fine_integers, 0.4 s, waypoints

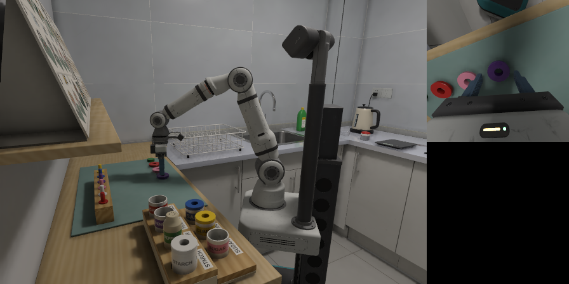R 527 83 49, 0 1 -100, -39 92 1, 70. Base. Camera 84 1053 435, 20 -95 -24, -98 -21 0
52741,8308,4906,-6308,30772,153,7029,0,0,0

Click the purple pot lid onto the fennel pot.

52646,8479,3834,-6298,30754,101,7029,13,1,0
